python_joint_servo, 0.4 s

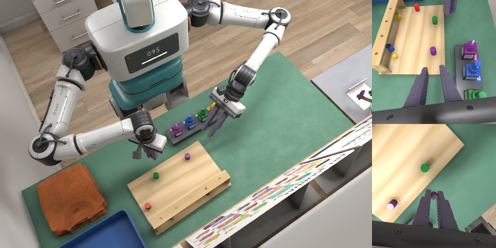R joints 83 45 -82 123 -93 95 131, 366 -159 89, 0 -1 -100, -80 -59 0, 14. L joints 73 59 -79 124 -87 53 -19, 399 71 112, 11 -64 -76, -98 -19 1, 26. Torso joints 386. Base. Camera 836 -251 1178, -42 22 -88, 51 86 -3
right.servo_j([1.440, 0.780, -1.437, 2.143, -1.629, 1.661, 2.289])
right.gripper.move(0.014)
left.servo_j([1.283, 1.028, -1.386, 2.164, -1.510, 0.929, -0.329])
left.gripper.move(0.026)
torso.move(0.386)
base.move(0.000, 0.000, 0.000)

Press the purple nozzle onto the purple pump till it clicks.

right.servo_j([1.535, 0.430, -1.394, 2.125, -1.512, 1.729, 2.322])
right.gripper.move(0.000)
left.servo_j([1.135, 0.782, -1.413, 2.061, -2.318, 0.870, 0.568])
